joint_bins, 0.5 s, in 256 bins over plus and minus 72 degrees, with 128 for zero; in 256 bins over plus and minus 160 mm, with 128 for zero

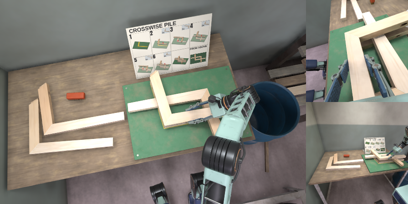R joints 11 49 -35 88 -121 -91 -151, 506 -119 92, 6 70 -71, 100 -9 0, 50. Torso joints 230. Base. Camera 343 104 1061, 28 -6 -96, -26 -97 -2

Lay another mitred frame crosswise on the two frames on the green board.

128 129 128 127 128 128 129 122 128 128 128 128
